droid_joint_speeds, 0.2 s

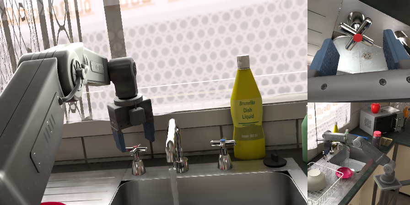R joints -48 57 43 -1 72 -32, 456 437 993, 10 10 -99, 98 -18 8, 70. Camera 17 -252 1235, 59 79 -18, 78 -61 -12

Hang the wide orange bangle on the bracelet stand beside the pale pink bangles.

[-0.02, 0.19, -0.06, 0.00, -0.13, 0.02, 0.26]
